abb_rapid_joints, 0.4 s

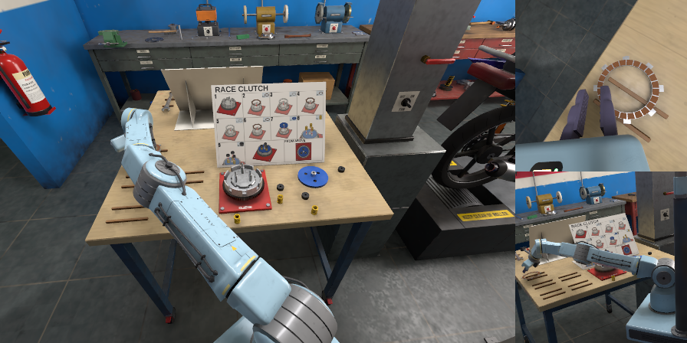R joints -12 76 -59 33 63 59 129, 902 8 65, 65 12 -75, 17 -98 0, 19. Torso joints 456. Head -40 42. Camera 4 131 611, 57 -48 -67, -64 -76 0
MoveAbsJ [-11.6,75.6,-58.9,33.4,63.1,58.7,128.8], vmax, fine, tool0;
g_MoveTo 19.2;
Set_torso [456.4];
Set_head [-40.1,42.0];

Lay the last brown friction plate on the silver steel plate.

MoveAbsJ [-11.1,75.1,-56.5,34.7,64.4,58.9,123.3], vmax, fine, tool0;
Set_head [-40.0,42.0];
